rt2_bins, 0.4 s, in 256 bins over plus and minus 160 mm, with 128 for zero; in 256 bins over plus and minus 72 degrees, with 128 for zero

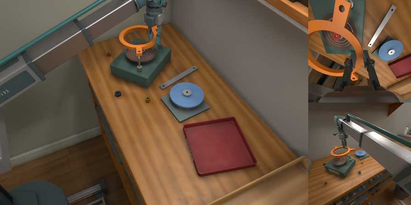R 846 118 223, 0 0 -100, 66 -76 0, 20. Base. Camera 419 -774 916, 28 60 -75, 90 -44 -1

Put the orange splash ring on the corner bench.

0 85 57 120 128 129 169 255 128 128 128
